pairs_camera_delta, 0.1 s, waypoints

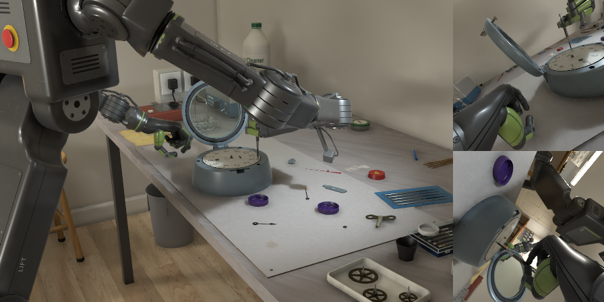R 69 -67 1406, -47 -12 87, -86 27 -43, 0, tips 18 36 107, 19 52 108, 7 45 63, -10 43 56, -22 42 51. L -128 14 1585, 40 89 22, -86 45 -23, 3, tips 17 -34 107, 18 -60 107, 6 -43 74, -10 -40 66, -21 -39 59. Base. Camera 554, -4 -94 -33

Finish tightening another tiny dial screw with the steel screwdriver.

R: position x=+0 y=+0 z=+0 thumb thumb_x=+1 thumb_y=+12 thumb_z=-5 index index_x=+4 index_y=-16 index_z=-14 middle middle_x=+0 middle_y=+0 middle_z=+0 ring ring_x=+0 ring_y=+0 ring_z=-1 little little_x=+1 little_y=-1 little_z=+1 | L: position x=+0 y=+0 z=+0 rotation rx=+0.1 ry=-0.9 rz=+0.1 grip=+1 thumb thumb_x=+0 thumb_y=+0 thumb_z=+0 index index_x=+0 index_y=+0 index_z=+0 middle middle_x=+0 middle_y=+0 middle_z=+0 ring ring_x=+0 ring_y=+0 ring_z=-1 little little_x=+0 little_y=+0 little_z=+0 | base forward=+0 left=+0 turn_left=+0.0
